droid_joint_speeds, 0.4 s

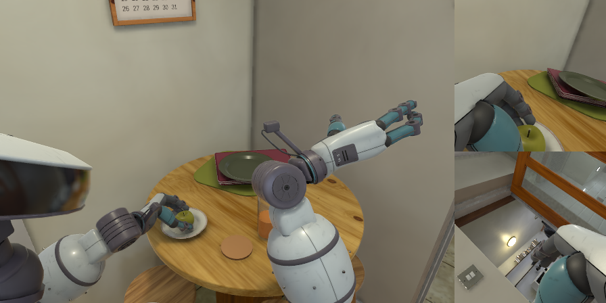R joints 67 30 -4 140 129 89 -77, 634 -455 429, 90 -42 11, -43 -84 34, 119, tips 21 -14 152, 30 130 154, 6 130 155. L joints 64 29 -41 129 3 -75 97, 721 0 38, 43 -62 -66, -87 -47 -13, 55, tips 22 -19 153, 30 -93 155, 6 -97 155. Torso joints 254. Camera 22 -260 648, 87 15 -46, 16 -99 -2

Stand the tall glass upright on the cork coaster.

[0.00, 0.00, 0.00, 0.00, 0.00, 0.00, 0.00, 0.00, 0.000, 0.000, 0.000, 0.000, 0.000, 0.000, 0.000, 0.000, 0.000, 0.01, 0.01, 0.02, 0.04, 0.03, -0.04, -0.01, 0.50, -0.003, -0.005, 0.000, 0.000, -0.006, 0.000, 0.000, 0.005, 0.000, 0.000]
